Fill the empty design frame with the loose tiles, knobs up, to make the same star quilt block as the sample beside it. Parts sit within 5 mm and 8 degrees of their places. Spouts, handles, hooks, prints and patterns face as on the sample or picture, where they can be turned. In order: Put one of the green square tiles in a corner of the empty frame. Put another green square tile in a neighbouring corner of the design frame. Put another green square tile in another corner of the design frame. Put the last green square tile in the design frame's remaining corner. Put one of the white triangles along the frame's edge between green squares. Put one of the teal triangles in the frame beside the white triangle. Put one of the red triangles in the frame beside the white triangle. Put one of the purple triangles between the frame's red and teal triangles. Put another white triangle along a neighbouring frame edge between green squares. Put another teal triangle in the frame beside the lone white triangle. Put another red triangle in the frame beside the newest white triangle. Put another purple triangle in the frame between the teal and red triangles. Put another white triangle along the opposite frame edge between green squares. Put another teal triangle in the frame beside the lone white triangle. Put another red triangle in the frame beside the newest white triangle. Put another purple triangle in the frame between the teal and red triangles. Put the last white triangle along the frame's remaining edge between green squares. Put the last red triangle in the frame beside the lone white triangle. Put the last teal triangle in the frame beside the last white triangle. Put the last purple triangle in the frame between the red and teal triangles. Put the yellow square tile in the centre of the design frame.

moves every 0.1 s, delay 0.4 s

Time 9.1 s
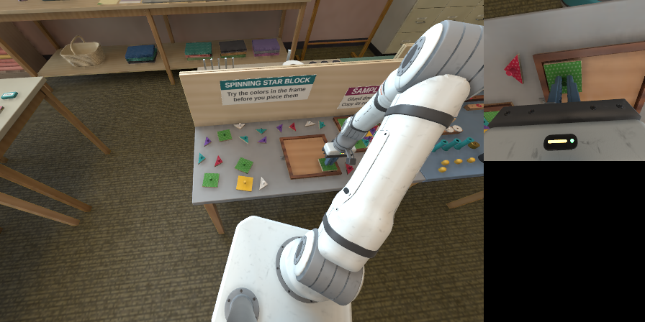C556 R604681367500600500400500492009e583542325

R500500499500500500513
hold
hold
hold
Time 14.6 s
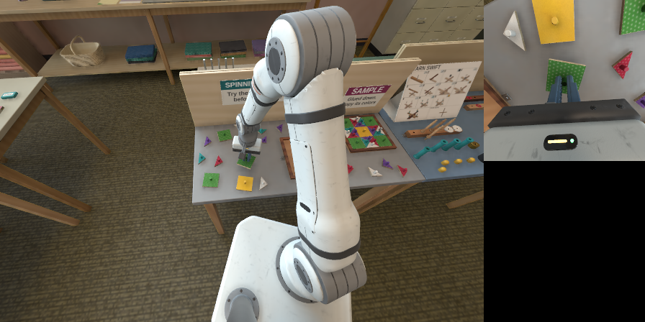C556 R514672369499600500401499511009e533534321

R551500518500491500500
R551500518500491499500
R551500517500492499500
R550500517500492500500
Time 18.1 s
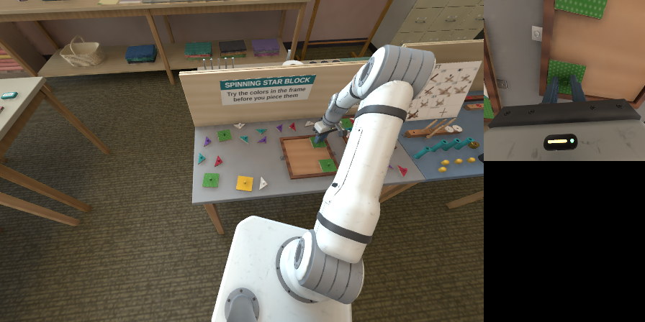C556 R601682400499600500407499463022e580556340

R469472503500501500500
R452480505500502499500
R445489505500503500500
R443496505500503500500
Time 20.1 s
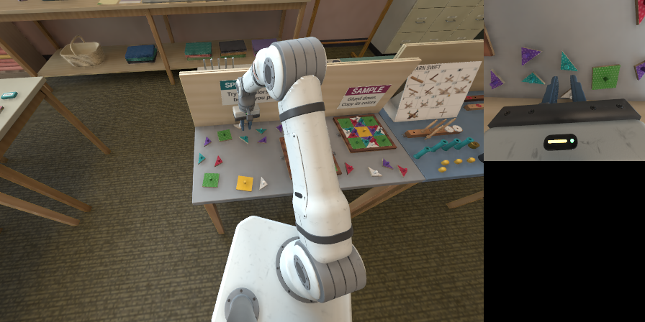C556 R504669410500600500402500478022e527554340

R482520502
R495517501
R499509500
hold
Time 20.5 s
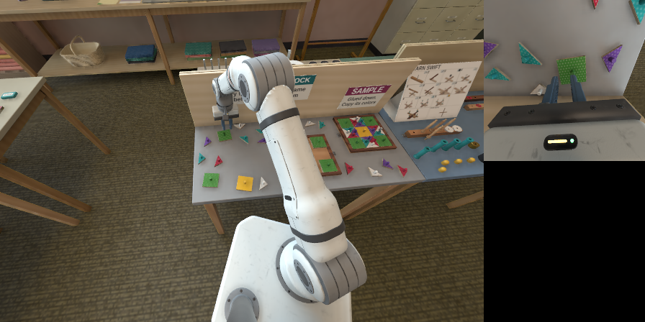C556 R484673412500600500402500482022e516562342

hold
hold
hold
R500507500
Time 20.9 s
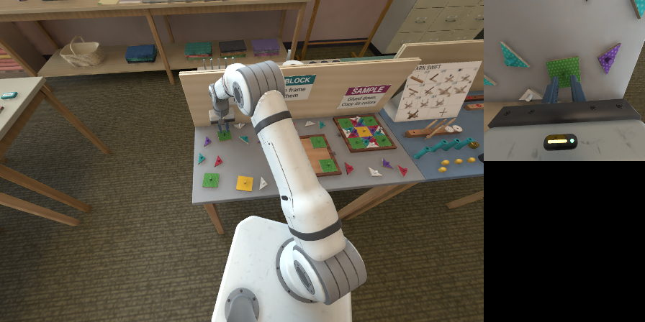C556 R482678412499600500402499482022e515565343

R500514500
R500515500
R500511500
R500505499
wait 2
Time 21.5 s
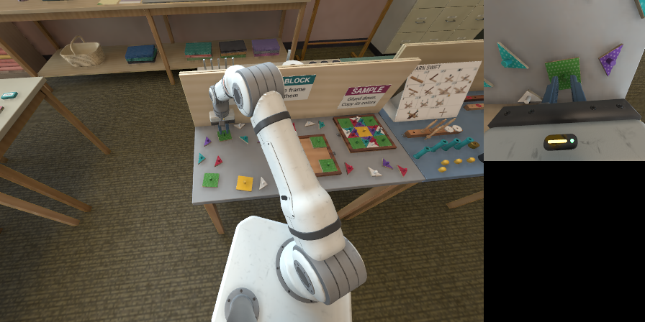C556 R482682412499600500402499482022e514568344

hold
R500500500
R500500500500500500478
hold
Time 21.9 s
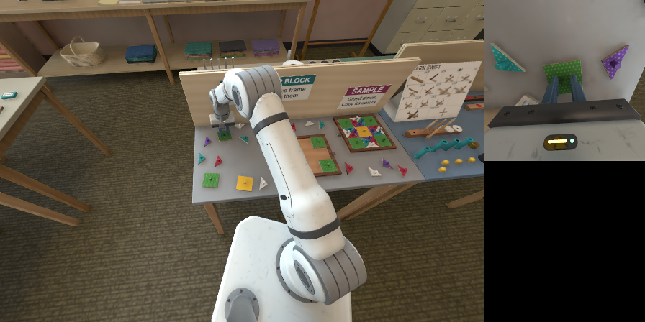C556 R482684412499600500402499482022e514569345

hold
hold
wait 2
R500492500
R501479500
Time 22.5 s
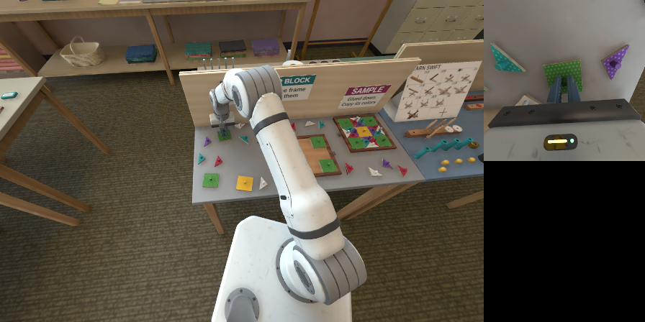C556 R482684412499600500402499482009e514569345

R510470498
R525469495500501500500
R540475492500502500500
R549485490500503500500
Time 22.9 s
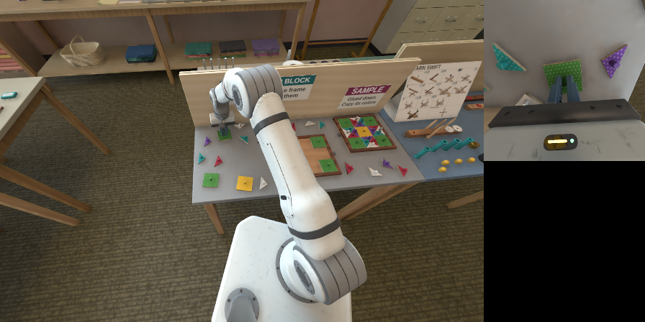C556 R482680412499600500402499482009e515566343

R552493489500503499500
R553498490500503499500
R553499490
R553500490499502500500
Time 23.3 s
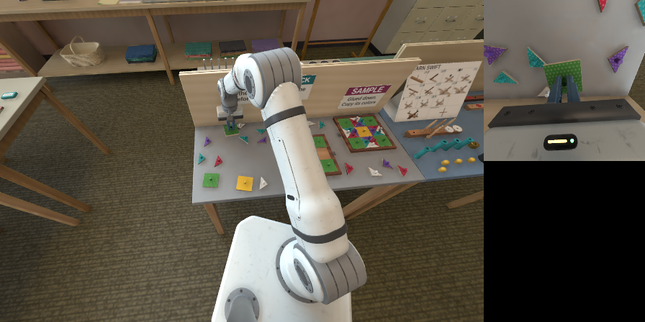C556 R497670409499600501401499485009e524555339

R553500489499503500500
R553500489500503500500
R553499489500502499500
R553499489500502499500
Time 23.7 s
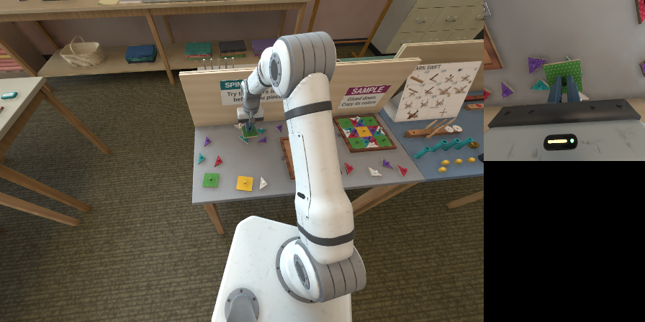C556 R520669405499600500401499488009e535548337

R553501490500503500500
R553502490500503500500
R549506490
R543511491500502499500
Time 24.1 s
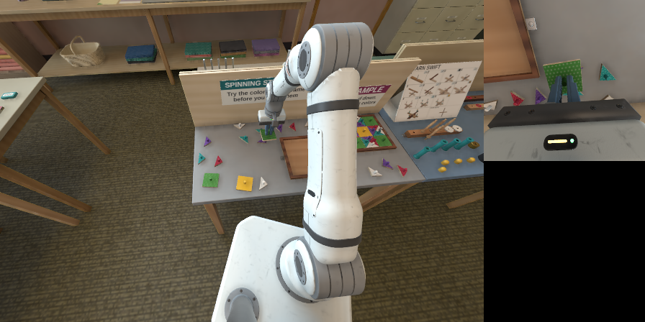C556 R542669400499600500400500492009e547544335

R531516494
R516520497
R504517499
R500509500
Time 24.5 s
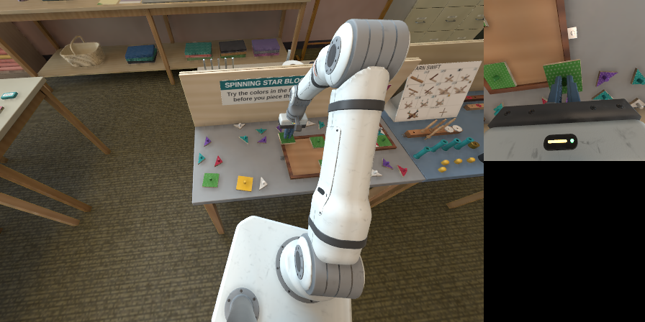C556 R563672397499600500400499495009e558544335

hold
hold
hold
hold
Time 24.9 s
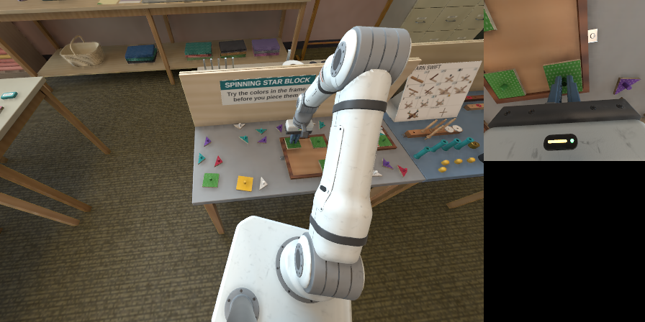C556 R567679396500600500400500496009e561547337

R500504500
R499508500499501500500
R498509501
R497507502
R497504501
hold
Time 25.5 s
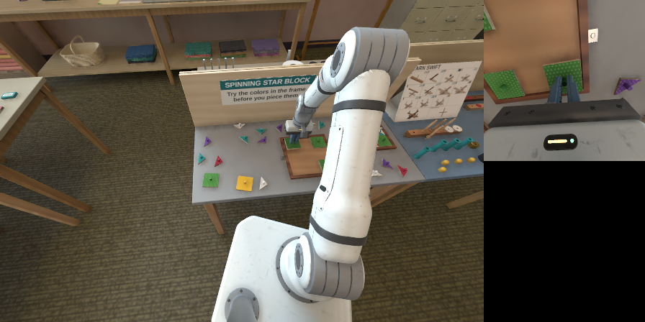C556 R567680396500600500400500496009e561549339

R499500500
hold
R500500500500500500500
hold
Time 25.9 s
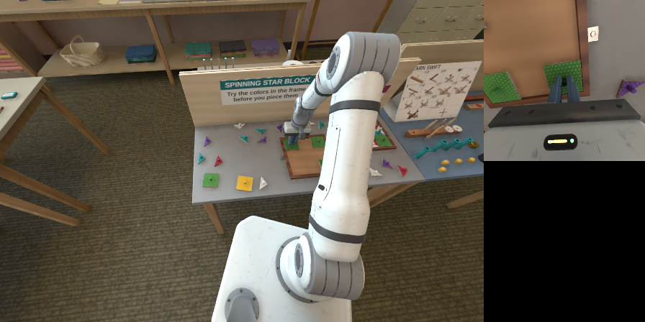C556 R566682397500600499400500496009e560550340

hold
hold
R500500500500500500513
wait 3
R500499500
R499488500
R497474499
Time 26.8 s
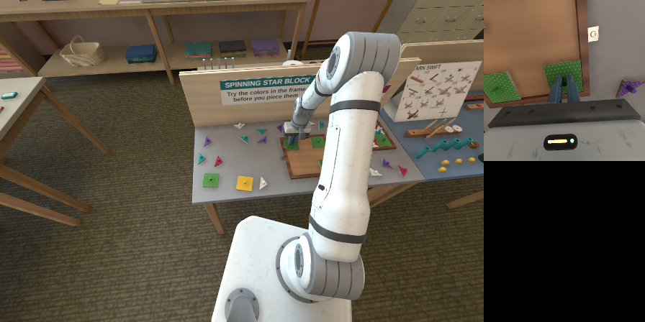C556 R566682397500600500400500496016e560550340

R484469491
R467474482
R454484477
R450492475
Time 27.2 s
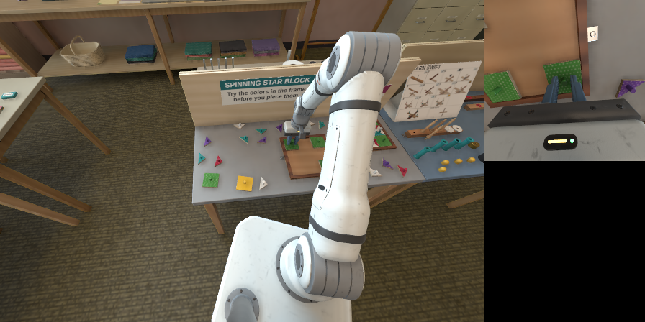C556 R566679397500600500400500496022e560547337

R449497474
R448499474
R448500473
R448500473500500501500
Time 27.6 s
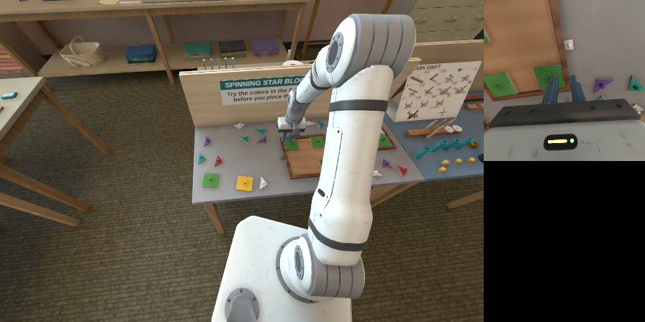C556 R552670389500600500400500496022e550538329

R449500474
R449500474
R448500474
R448500473
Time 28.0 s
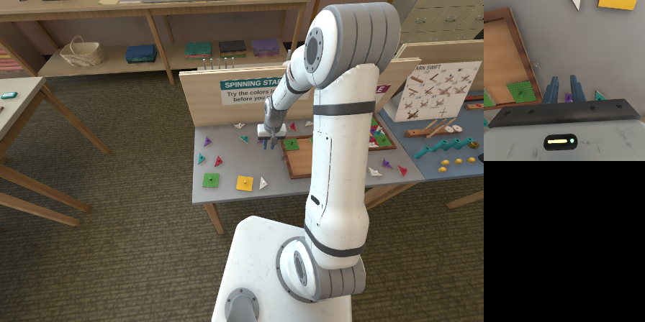C556 R530669378500600500400500497022e538535324

R449500474
R449500474
R448500474
R449502474
